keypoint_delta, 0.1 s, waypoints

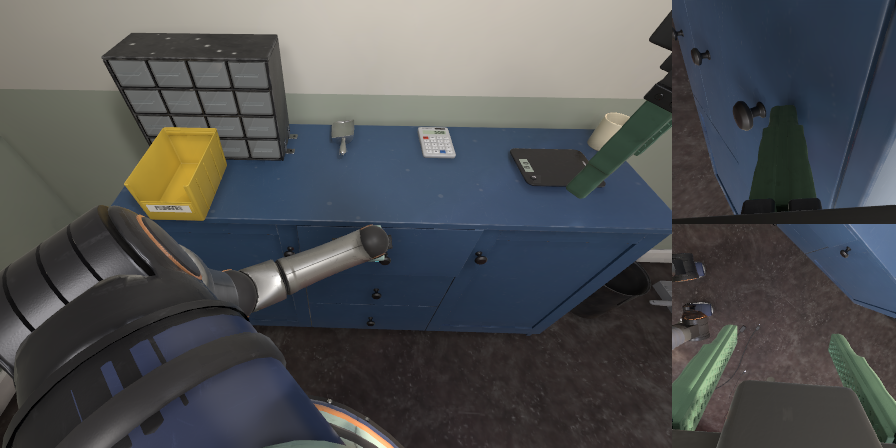R 261 184 235, 3 99 16, 83 -12 55, 80. L 110 679 505, 17 80 57, -9 -56 82, 0. Camera 1404, 0 76 65, 100 0 0

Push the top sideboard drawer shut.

R500500500 L501499509499497503499502496
